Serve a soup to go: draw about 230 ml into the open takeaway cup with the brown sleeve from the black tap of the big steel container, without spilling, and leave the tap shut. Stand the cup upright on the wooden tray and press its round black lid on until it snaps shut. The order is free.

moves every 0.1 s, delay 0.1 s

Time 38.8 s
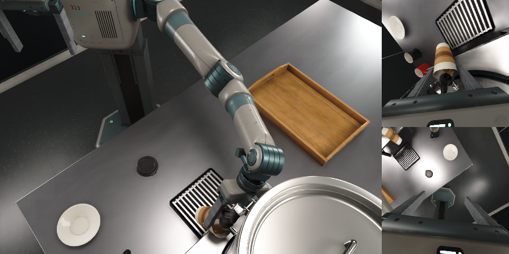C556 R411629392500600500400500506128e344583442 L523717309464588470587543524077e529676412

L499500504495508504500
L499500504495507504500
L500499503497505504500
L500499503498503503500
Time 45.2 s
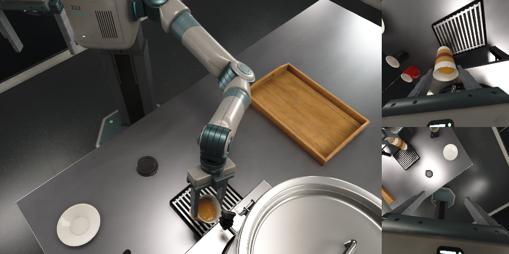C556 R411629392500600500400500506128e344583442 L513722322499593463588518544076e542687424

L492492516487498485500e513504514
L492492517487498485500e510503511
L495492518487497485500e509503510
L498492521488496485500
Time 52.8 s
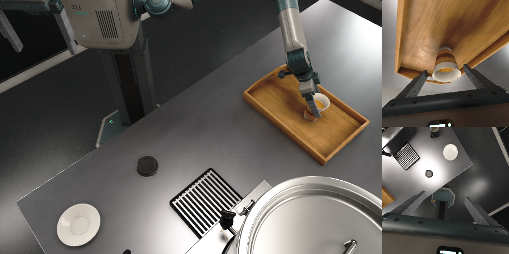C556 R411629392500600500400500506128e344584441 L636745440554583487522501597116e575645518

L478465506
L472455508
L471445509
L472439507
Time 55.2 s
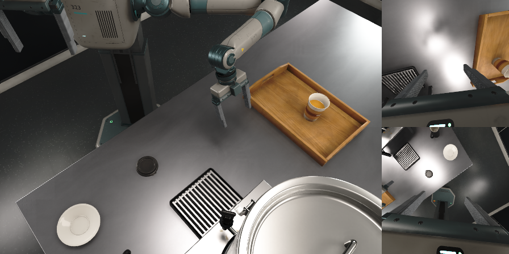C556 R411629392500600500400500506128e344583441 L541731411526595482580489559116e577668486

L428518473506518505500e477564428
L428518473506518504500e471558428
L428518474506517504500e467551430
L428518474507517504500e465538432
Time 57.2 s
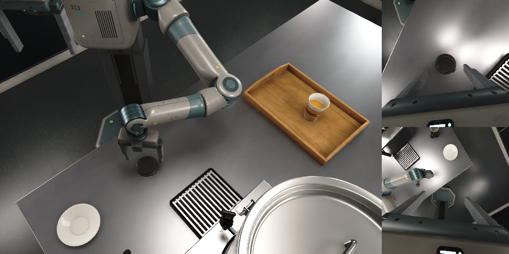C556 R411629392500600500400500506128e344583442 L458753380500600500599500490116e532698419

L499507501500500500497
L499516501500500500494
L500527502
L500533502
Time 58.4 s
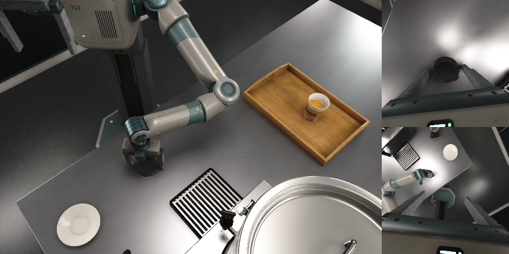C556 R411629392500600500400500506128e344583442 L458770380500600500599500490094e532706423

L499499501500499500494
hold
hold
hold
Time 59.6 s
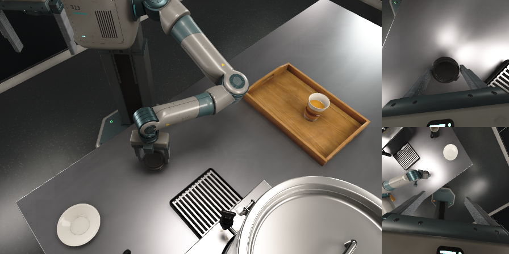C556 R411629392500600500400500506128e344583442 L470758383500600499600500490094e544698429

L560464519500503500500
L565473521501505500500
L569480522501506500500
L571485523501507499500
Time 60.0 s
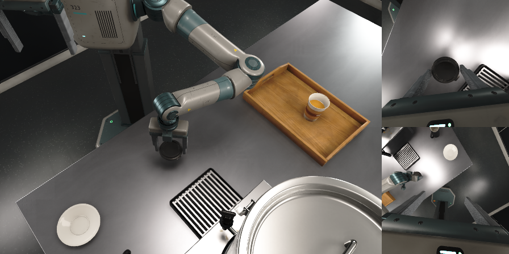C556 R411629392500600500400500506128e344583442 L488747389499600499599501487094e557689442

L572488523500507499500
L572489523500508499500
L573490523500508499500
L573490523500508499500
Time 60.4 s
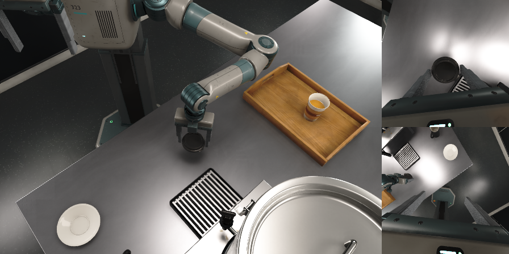C556 R411629392500600500400500506128e344583442 L510744395500600500598500479094e569681460

L573490523500507499500
L573490523500507499500
L573490523500507500500
L574490523500508499500
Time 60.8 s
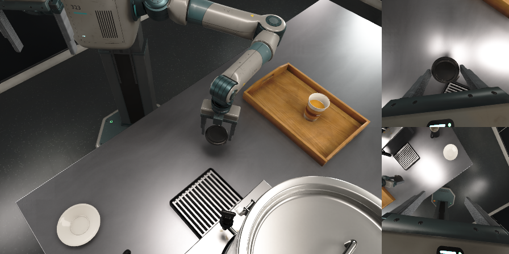C556 R411629392500600500400500506128e344583441 L533741401500600500596500471094e575672478

L573490523500508499500
L573489523499508499500
L573489523499507499500
L573490523500507499500
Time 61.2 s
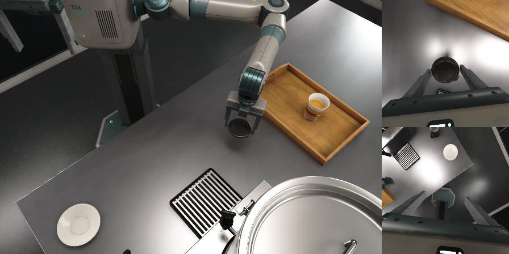C556 R411629392500600500400500506128e344583441 L555739408500600500593500463094e578664492

L573490523500507499500e501485527
L573490523500508499500e500488523
L573490523500508500500e500492519
L573489523500508499500e500495514
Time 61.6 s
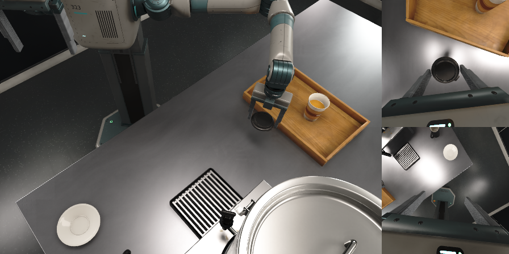C556 R411629392500600500400500506128e344584441 L578736414500600500590500456094e578660500

L573490524500508499500
L573490524500508499500
L573490523500508499500
L571490523500507499500
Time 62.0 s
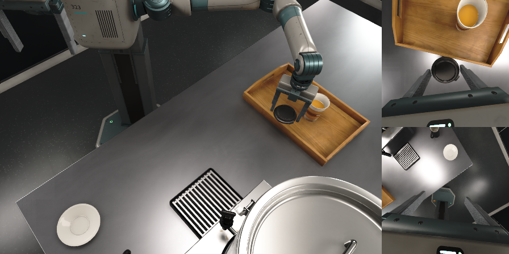C556 R411629392500600500400500506128e344583441 L600734421499600500586501449094e578659503

L567490521500507499500
L556492519500506499500
L543494514
L527496510500503499500
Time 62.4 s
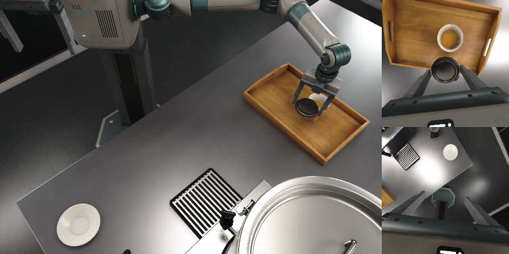C556 R411629392500600500400500506128e344583441 L621731426499600500582501443094e578660500

hold
hold
hold
hold
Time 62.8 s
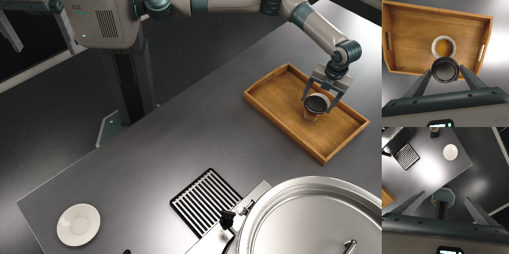C556 R411629392500600500400500506128e344583441 L626731428500600500581500441094e578660499

hold
L505501509
L512504517
L520508527
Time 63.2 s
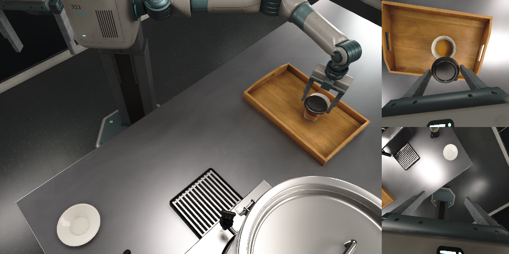C556 R411629392500600500400500506128e344583441 L626731429500600500581500441094e578660500

L524511532
L523513532
L520514528
L513515519
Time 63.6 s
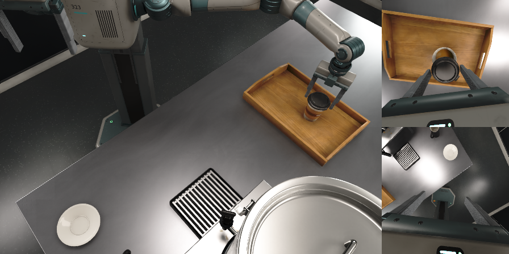C556 R411629392500600500400500506128e344583441 L634735437499600500581500441094e578659502

L506515511
L502514505
L499512502
hold
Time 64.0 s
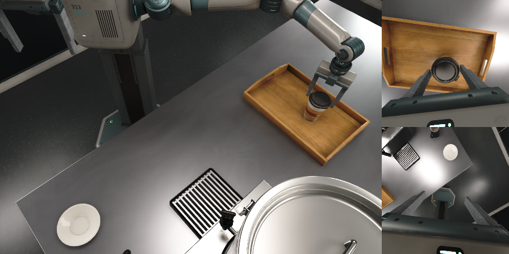C556 R411629392500600500400500506128e344583441 L636740441500600500581500441094e578659502

L499504501
hold
hold
hold
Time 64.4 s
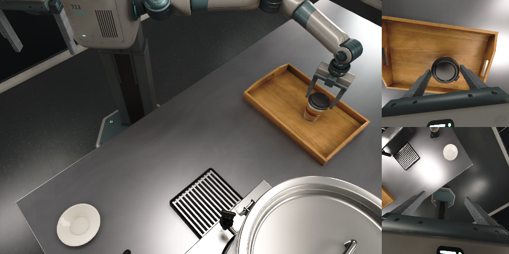C556 R411629392500600500400500506128e344583441 L636741441500600500581500441094e578659502

L499501500500499500512
hold
hold
L499497501
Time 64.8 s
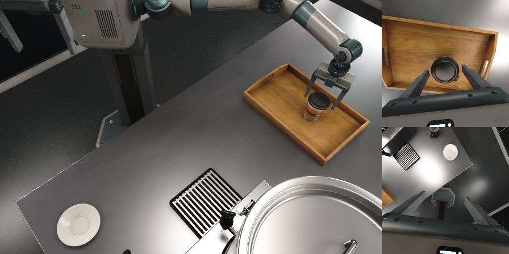C556 R411629392500600500400500506128e344583441 L636742441500600500581500442106e578659502

L498489502
L498482502
L498477502
L498477502
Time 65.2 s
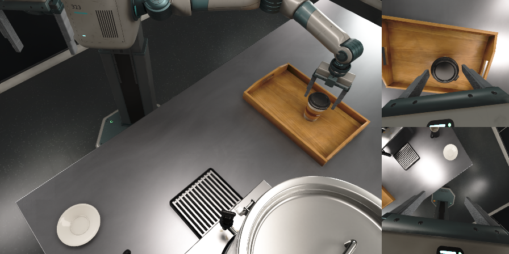C556 R411629392500600500400500506128e344583441 L636739441500600500581500442106e578659503

L499483502
L499489501500500500460
L499495501500500500460
L499497501500501500471
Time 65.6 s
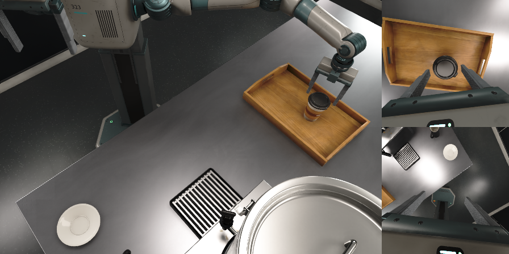C556 R411629392500600500400500506128e344583441 L636734441500600500581500442070e578658503

hold
L499499502
L499504502
L499509502
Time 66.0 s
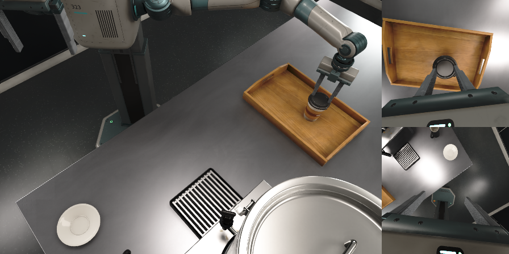C556 R411629392500600500400500506128e344583441 L636734441500600500581500441056e578658503

L499512501
L499513500
L498512501
L498514501
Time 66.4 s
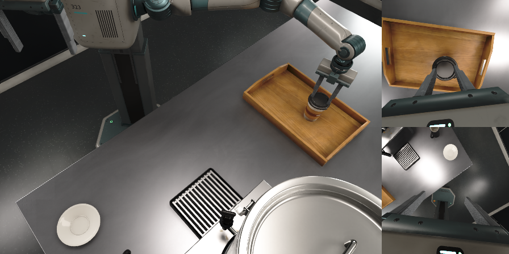C556 R411629392500600500400500506128e344583441 L636737441500600500581500441056e578658503

hold
L499514500
L499514500
hold
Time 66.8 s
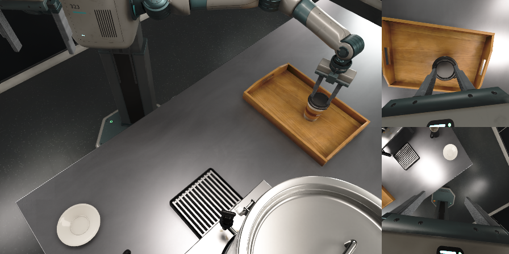C556 R410629392500600500400500506128e344583441 L636737441501600499581499441056e578659502

hold
hold
L498507500
L498501500
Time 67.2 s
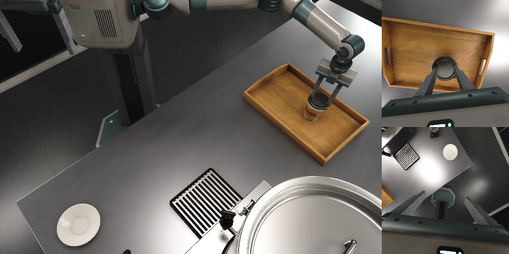C556 R410629392500600500400500506128e345583441 L636737441500600499581499442056e578659502

L498495500
L498491501
L498489501
L497490502499500500517
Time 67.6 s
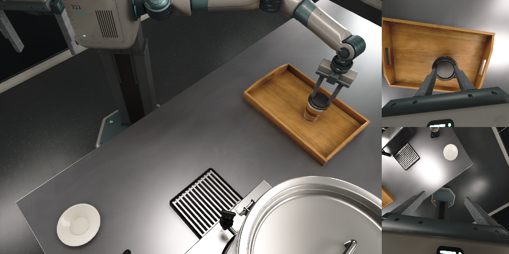C556 R412629392500600500400500506128e344583441 L637736441500600500581500441056e578658503

L497492501496500503500
L498496501492500506540
L499498501487500509525
L500499501484500511514
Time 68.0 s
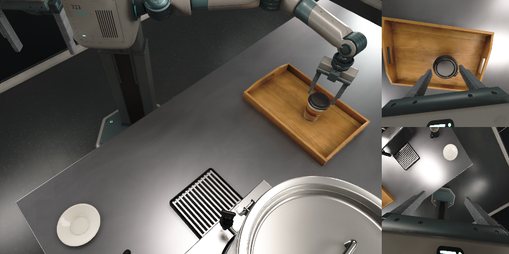C556 R410629392500600500400500506128e344583441 L636734441496600496581501441098e578658504

L500498502484500511500
L499498502486500509500
L499505501491500506500
L499513500
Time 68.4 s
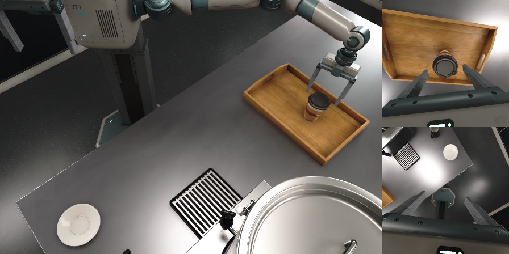C556 R411629392500600500400500506128e344583441 L636734441485597480581500441112e578659505

L499520500
L499521501499500500500
L499516502
L499508502500500500479
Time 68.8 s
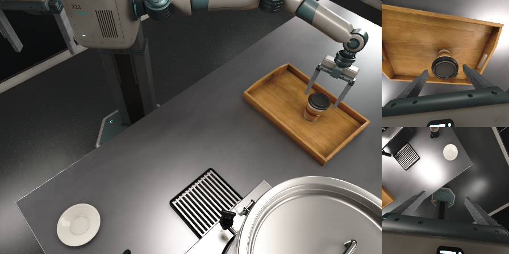C556 R411629392500600500400500506128e344583441 L636740440483596478581500441112e578661504

L498502502500499500500
hold
L498499501500499500495
hold
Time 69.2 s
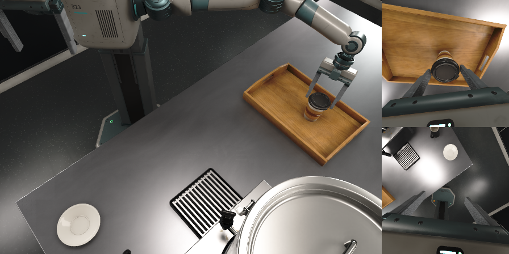C556 R411629392500600500400500506128e344583441 L636742441484596477581500442094e578661504

L499497501500500500495
L499494501
L498491501
L498488502
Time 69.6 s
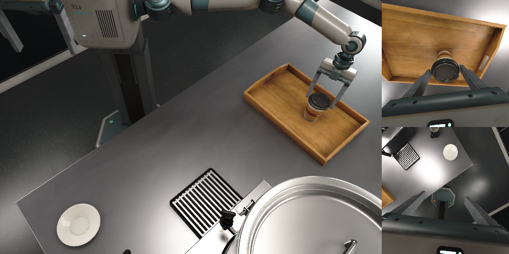C556 R411629392500600500400500506128e344583441 L636741441484596478581500442094e578660504

hold
hold
L499495501
hold
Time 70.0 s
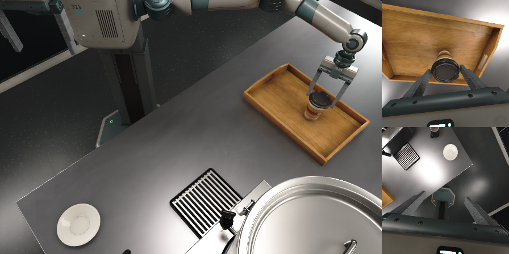C556 R411629392500600500400500506128e344583441 L636739441484596478581500442094e578660505

hold
hold
hold
L498500502
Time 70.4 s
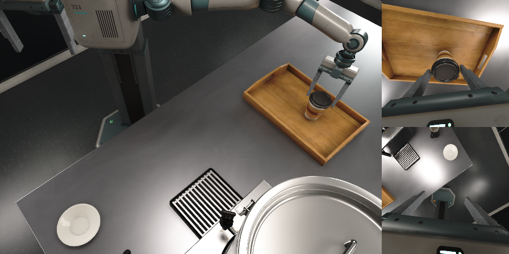C556 R411629392500600500400500506128e344583441 L636739441484596478581500442094e578660504

L498504502
L498507502
L499508501
L499505501
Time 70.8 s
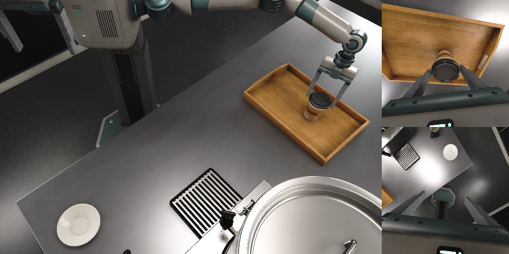C556 R411629392500600500400500506128e344583441 L636741441484596478581500442094e578660504

L499502501500500500526
hold
L498500501500501500500
hold
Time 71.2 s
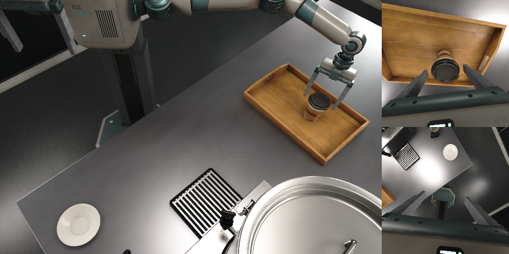C556 R411629392500600500400500506128e344583441 L636742441484596478581500442120e578661504

L498497501
L499487501
L499474502
L499459502
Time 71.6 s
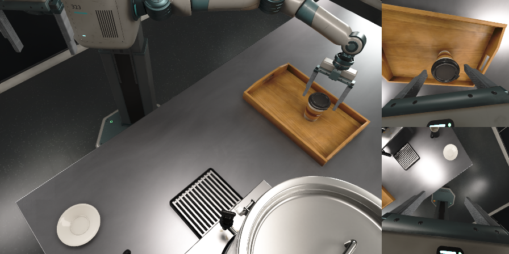C556 R411629392500600500400500506128e344583441 L636741441483596478581501441120e578660504

L499448504
L501438506
L503431508
L505428509
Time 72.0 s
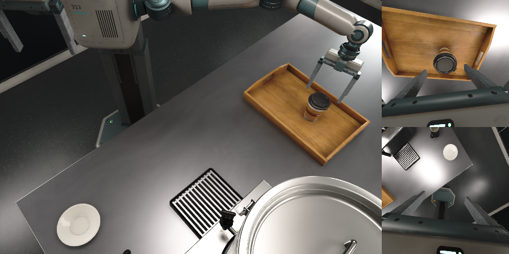C556 R411629392500600500400500506128e344583441 L637725441484596478581500441120e578657506

L505429510e500500480
L503439509e500504477
L501453508
L499471506
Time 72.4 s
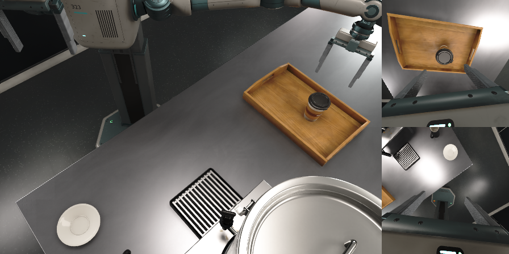C556 R411629392500600500400500506128e344583441 L639705444484596478581500441120e578657501

L499485505
L498494503
hold
hold
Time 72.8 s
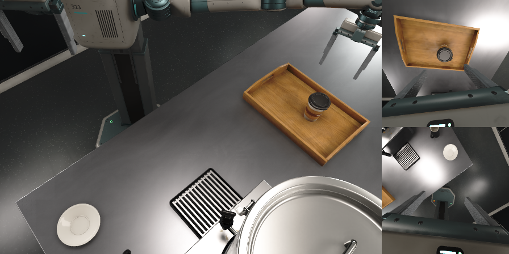C556 R411629392500600500400500506128e344583441 L639699445483596478581500441120e578657498

hold
hold
hold
L497499502
